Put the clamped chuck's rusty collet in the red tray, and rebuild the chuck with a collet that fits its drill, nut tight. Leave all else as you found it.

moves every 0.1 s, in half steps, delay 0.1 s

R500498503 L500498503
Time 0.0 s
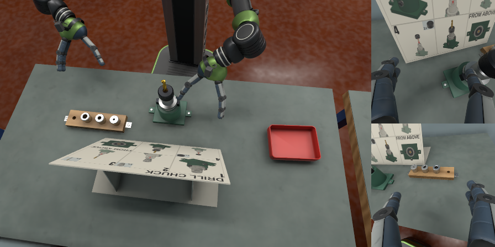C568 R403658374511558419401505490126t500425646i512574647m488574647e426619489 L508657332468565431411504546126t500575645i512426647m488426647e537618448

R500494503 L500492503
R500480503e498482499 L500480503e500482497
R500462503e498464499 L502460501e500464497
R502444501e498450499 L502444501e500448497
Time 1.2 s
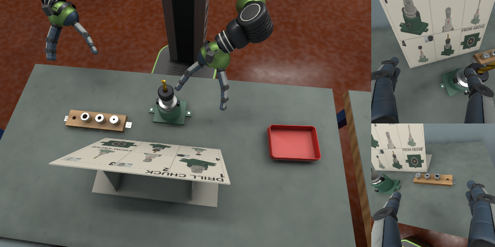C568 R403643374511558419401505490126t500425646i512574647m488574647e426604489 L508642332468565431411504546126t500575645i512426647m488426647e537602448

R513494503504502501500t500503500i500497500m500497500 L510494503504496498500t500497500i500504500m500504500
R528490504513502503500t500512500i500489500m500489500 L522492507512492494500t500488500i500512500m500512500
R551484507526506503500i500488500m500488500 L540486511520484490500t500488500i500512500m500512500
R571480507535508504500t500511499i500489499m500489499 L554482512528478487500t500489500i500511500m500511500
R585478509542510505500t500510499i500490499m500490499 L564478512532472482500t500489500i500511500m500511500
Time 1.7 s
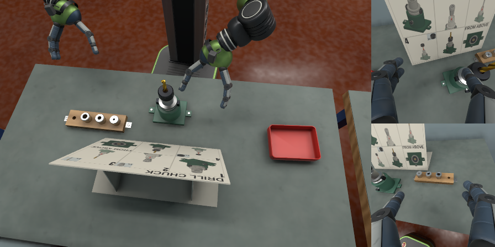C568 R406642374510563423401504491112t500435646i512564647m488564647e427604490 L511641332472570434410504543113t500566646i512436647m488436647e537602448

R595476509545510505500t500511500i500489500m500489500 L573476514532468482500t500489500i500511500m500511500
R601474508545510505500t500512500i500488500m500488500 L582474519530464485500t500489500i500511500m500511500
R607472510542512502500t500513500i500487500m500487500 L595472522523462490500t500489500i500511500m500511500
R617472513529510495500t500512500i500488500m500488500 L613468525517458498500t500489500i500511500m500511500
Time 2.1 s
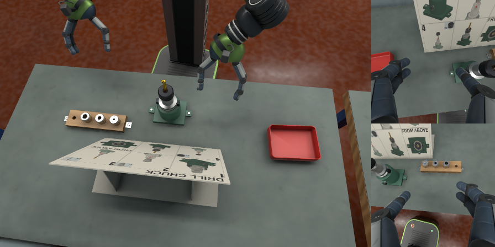C568 R421639375504580440400503498088t500447646i512552647m488552647e428604490 L523638335490582444404507528088t500553646i512448647m488448647e537602446

R627470516517510485500t500512500i500488500m500488500 L625464529509454505500t500489500i500511500m500511500
R633472519507508478500t500504500i500497500m500497500 L633464531504450508500t500489500i500512500m500512500
R635470520504508475500t500513498i500490499m500490499 L635462533501450508500t500489500i500512500m500512500
R635470520504508475500t500501500i500499500m500499500 L636462531498450509500t500496499i500503499m500503499
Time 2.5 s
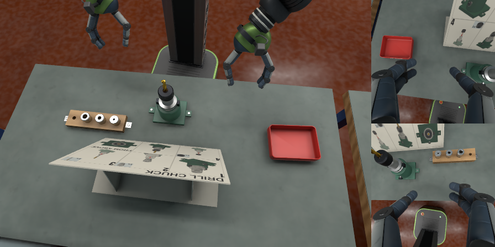C568 R441634377504587452400508505062t500460645i512539647m488539647e428604490 L543632339502586450400504503063t500540646i512461647m488461647e540602449

R634470517504508475500t500513498i500490499m500490499 L636462531498450509500t500486497i500511498m500511498
R634472517504508475500t500499501i500499501m500499501 L633464531498450509500t500497500i500502500m500502500
R634472517504508475500 L627466529498452509500t500488498i500510499m500510499
R634472517506508477500t500495501 L607470526498460506500t500503501i500499501m500499501
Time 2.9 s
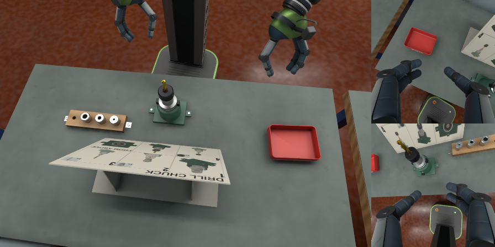C568 R464630380514588454403521510046t500469644i512533646m488533646e428604491 L566627344511587451403498475041t500529644i512471646m488471646e542603451

R634470517506508477500 L581476520496470505500
R634470517507508478500 L548484513499482502500
R634470517507508478500
R633470519507508478500
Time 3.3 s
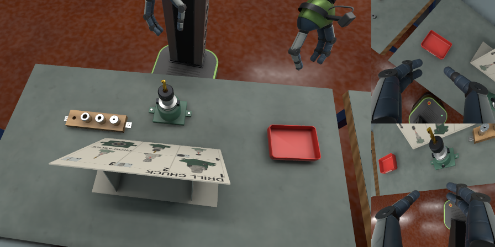C568 R487625382522587456407532516053t500464645i512534647m488534647e430604489 L581623347517586453410494457043t500531645i512471647m488471647e545603451

R633470519507508478500
R632470517509508479500
R626472518508508481500
R604476516508506483500
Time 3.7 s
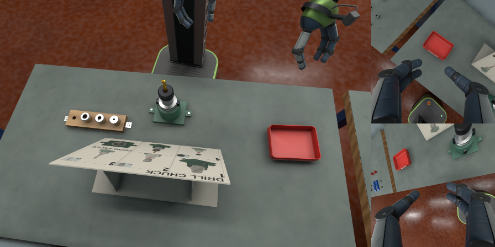C568 R509620385530586459412542523053t500464645i512534647m488534647e434604483 L582622347518587453411495455044t500532645i512470647m488470647e545602451

R578482514507506488500
R545486508
R521494506
hold
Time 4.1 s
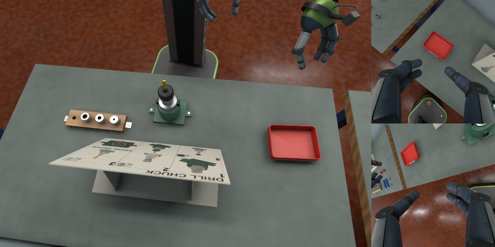C568 R525617387535585461416547528053t500464645i512534647m488534647e439603478 L582622347518587453411495455044t500532645i512470647m488470647e545603451

hold
hold
hold
hold
